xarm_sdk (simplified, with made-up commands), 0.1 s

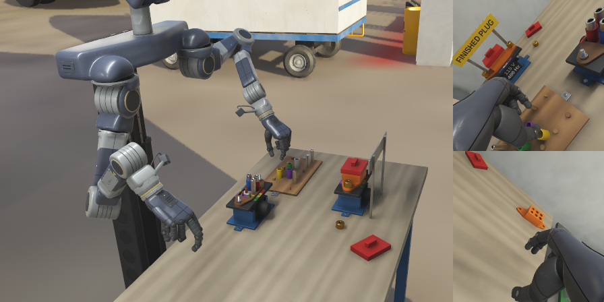R 382 -392 1007, 0 0 -100, 100 1 0, 69, tips 15 5 125, 24 88 126, 6 89 126, -10 40 66, -21 39 60. L 362 240 964, 0 0 -100, -95 32 0, 18, tips 15 -24 124, 15 -70 125, 7 -43 74, -10 -40 66, -21 -39 60. Base. Camera 992 -1175 1668, -47 79 -40, 87 48 -7
right.set_servo_cartesian([382.3, -391.6, 1007.2, -179.9, 0.0, 90.8])
right.set_gripper_position(608)
right.move_thumb(15.0, 4.8, 124.5)
right.move_index(24.0, 88.4, 125.7)
right.move_middle(6.5, 88.6, 125.6)
right.move_ring(-10.1, 40.2, 65.8)
right.move_little(-21.1, 38.9, 59.8)
left.set_servo_cartesian([362.5, 240.4, 964.4, -179.8, 0.3, -108.7])
left.set_gripper_position(158)
left.move_thumb(14.9, -23.5, 124.3)
left.move_index(15.4, -69.6, 125.1)
left.move_middle(6.6, -43.2, 74.5)
left.move_ring(-10.0, -40.5, 65.8)
left.move_little(-21.0, -38.7, 59.8)
base.move(0.0, 0.0, 0.0)

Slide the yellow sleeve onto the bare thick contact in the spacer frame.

right.set_servo_cartesian([382.8, -392.1, 1006.7, -179.9, 0.1, 90.8])
right.set_gripper_position(614)
right.move_thumb(14.9, 4.7, 124.6)
right.move_index(24.0, 88.6, 125.7)
right.move_middle(6.4, 88.8, 125.7)
right.move_ring(-10.2, 40.2, 65.8)
right.move_little(-21.5, 38.9, 60.0)
left.set_servo_cartesian([358.6, 268.5, 936.8, -179.9, 0.3, -111.2])
left.move_thumb(14.8, -23.0, 125.0)
left.move_index(15.3, -69.5, 125.0)
left.move_middle(6.6, -43.2, 74.6)
left.move_ring(-10.1, -40.6, 65.2)
left.move_little(-20.7, -38.6, 59.9)
base.move(0.0, 0.1, 0.0)
